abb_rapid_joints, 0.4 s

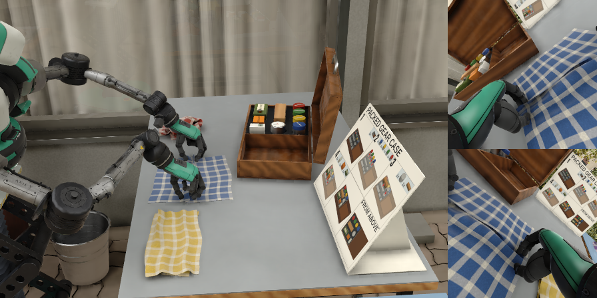R joints 67 13 -72 85 25 -79 66, 566 51 835, 1 1 -100, 100 3 1, 21, tips 15 27 124, 23 62 124, 7 64 124, -10 40 61, -21 40 55. L joints 77 64 -85 99 53 -50 46, 575 286 834, 0 0 -100, -100 4 0, 21, tips 16 -30 123, 23 -65 125, 6 -66 124, -10 -40 61, -21 -40 55. Torso joints 234. Base. Camera 621 -1340 1702, 4 89 -46, 100 -5 -3
T_ROB_R: MoveAbsJ [66.6,12.8,-72.4,85.1,24.9,-78.9,65.8], vmax, fine, tool0;
T_ROB_R: g_MoveTo 20.9;
T_ROB_R: Set_thumb [15.3,27.2,123.7];
T_ROB_R: Set_index [23.2,62.3,124.5];
T_ROB_R: Set_middle [6.5,63.9,124.1];
T_ROB_R: Set_ring [-9.9,40.1,60.6];
T_ROB_R: Set_little [-21.3,40.0,54.5];
T_ROB_L: MoveAbsJ [77.2,63.7,-84.7,99.1,52.6,-49.6,45.9], vmax, fine, tool0;
T_ROB_L: g_MoveTo 20.9;
T_ROB_L: Set_thumb [15.5,-29.8,123.0];
T_ROB_L: Set_index [23.0,-65.1,124.6];
T_ROB_L: Set_middle [6.3,-66.2,124.0];
T_ROB_L: Set_ring [-9.9,-40.2,61.5];
T_ROB_L: Set_little [-20.8,-39.7,55.0];
Set_torso [234.4];
Set_base [0.0,0.0,0.0];

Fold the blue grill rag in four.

T_ROB_R: MoveAbsJ [66.6,12.8,-72.4,85.3,24.7,-79.0,65.9], vmax, fine, tool0;
T_ROB_R: g_MoveTo 28.2;
T_ROB_R: Set_thumb [15.3,24.6,124.8];
T_ROB_R: Set_index [23.2,67.8,125.5];
T_ROB_R: Set_middle [6.6,68.4,125.1];
T_ROB_R: Set_ring [-9.8,40.0,64.6];
T_ROB_R: Set_little [-21.4,39.3,58.4];
T_ROB_L: MoveAbsJ [77.2,63.8,-84.6,99.3,52.5,-49.6,45.9], vmax, fine, tool0;
T_ROB_L: g_MoveTo 20.6;
T_ROB_L: Set_thumb [15.5,-29.8,123.8];
T_ROB_L: Set_index [22.8,-63.5,124.3];
T_ROB_L: Set_middle [6.3,-65.5,124.6];
T_ROB_L: Set_ring [-9.9,-41.2,59.5];
T_ROB_L: Set_little [-21.0,-40.7,54.1];
